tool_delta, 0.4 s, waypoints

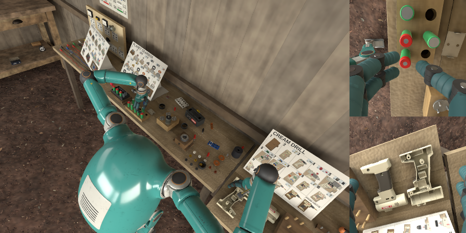R 400 852 338, 0 100 0, -52 0 86, 126, tips 0 -75 146, 12 74 147, -12 74 147. L -112 976 960, 0 100 0, 69 0 72, 21, tips 0 19 146, 12 -18 147, -12 -19 147. Base. Camera 1075, 8 73 68, 99 -11 0

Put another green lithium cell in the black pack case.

R500500500t500500500 L491500528500500500501t500499500i500499500 B500500500
